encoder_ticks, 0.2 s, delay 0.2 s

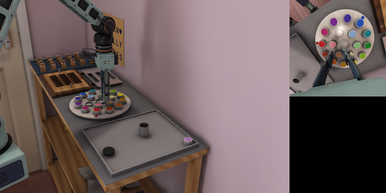R joints -29 33 -22 99 16 51 28, 523 115 67, 0 1 -100, 46 89 0, 36. Torso joints 335. Camera -102 -724 568, 64 63 -44, 71 -70 3
1716,2429,1803,3172,2225,2627,2371,36,335

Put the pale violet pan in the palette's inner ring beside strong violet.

1849,2429,1806,3170,2219,2629,2212,36,335
